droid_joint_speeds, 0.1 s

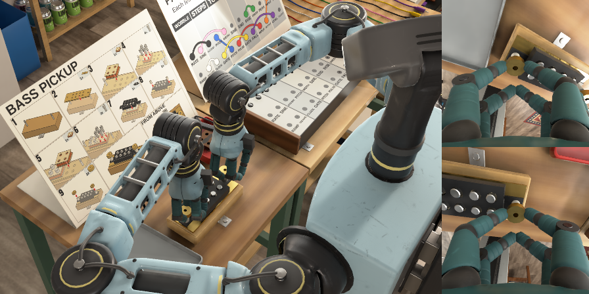R joints 86 35 -91 114 -90 90 -20, 377 -79 76, -9 -1 -100, 16 -99 0, 18, tips 18 -16 130, 19 18 131, -19 7 127, -19 -5 127. L joints 79 32 -84 112 -93 92 17, 378 51 76, -10 -5 -99, 46 -89 0, 19, tips 19 17 130, 19 -18 131, -19 -5 127, -19 7 127. Torso joints 637. Base. Camera -73 584 1016, 40 -55 -73, -80 -60 1

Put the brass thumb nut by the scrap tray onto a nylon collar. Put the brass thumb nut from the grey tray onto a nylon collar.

[-0.08, 0.04, 0.08, -0.01, -0.02, -0.16, 2.19, 0.97, 0.000, 0.000, 0.000, 0.000, 0.000, 0.000, 0.000, 0.000, 0.000, 0.000, 0.000, 0.000, 0.09, 0.00, -0.10, 0.06, -0.08, 0.12, -2.14, 0.96, 0.000, 0.000, 0.000, 0.000, 0.000, 0.000, 0.000, 0.000, 0.000, 0.000, 0.000, 0.000, 0.000, 0.000, 0.000, 0.00]
